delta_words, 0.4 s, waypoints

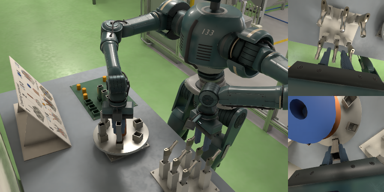R -88 755 855, 0 100 0, 100 0 0, 19. L 208 727 753, -1 100 -1, -51 0 86, 33. Base. Camera 895, 1 57 82, 100 -1 0

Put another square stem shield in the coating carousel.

R down 18 close 19 L right 0 B500500500
